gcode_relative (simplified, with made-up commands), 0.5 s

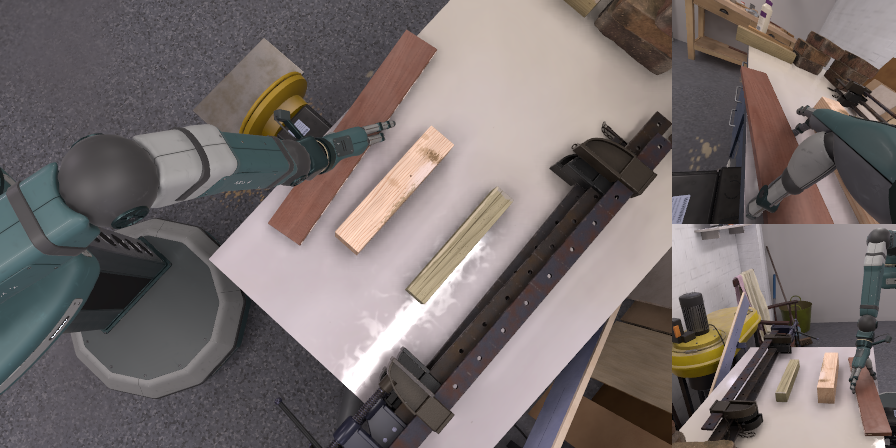R 220 643 862, -18 16 -97, 55 83 4, 96, tips 19 -14 123, 27 144 97, 7 115 124. Camera 418 386 1914, -9 11 -99, 74 67 0

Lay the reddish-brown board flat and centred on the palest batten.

G91 G1 X0.3 Y-52.9 Z-0.7 A-6.6 B-9.0 C13.0 S96.0
M100 (middle) -2.6 -0.2 1.2
